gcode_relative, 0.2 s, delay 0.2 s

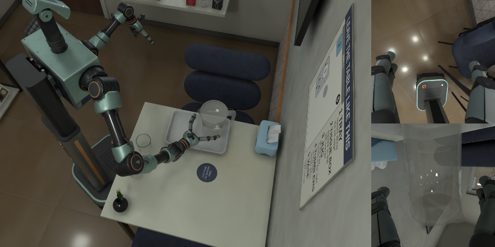R 420 -501 126, 100 -2 -9, 2 100 0, 126, tips 0 -86 139, 12 84 141, -12 85 140. L 609 189 147, 25 -22 -95, 1 -97 22, 126, tips 0 75 145, 12 -74 147, -12 -74 147. Base. Camera -248 -1033 1580, 36 37 -86, 70 -72 -1

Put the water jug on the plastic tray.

T1 G91 G1 X17.4 Y-0.6 Z-1.5
T1 M100 (thumb) 0.0 2.3 1.3
T1 M100 (index) 0.0 -1.9 1.2
T1 M100 (middle) 0.0 -3.0 1.2
